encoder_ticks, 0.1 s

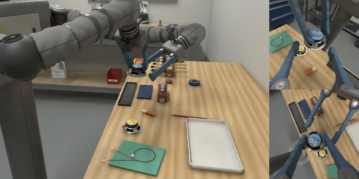R joints 88 8 -76 89 -107 85 -37, 475 187 234, -7 55 -83, 100 5 -4, 43. L joints 71 43 -61 70 -105 142 -145, 499 216 202, -54 -66 -53, -79 62 3, 93. Camera 863 -628 516, -40 83 -39, 90 44 1
3054,2140,1184,3061,829,3017,1630,43,2854,2541,1358,2843,853,3669,399,93

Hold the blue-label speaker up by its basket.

3054,2141,1184,3061,828,3018,1631,33,2822,2541,1401,2901,872,3631,474,90
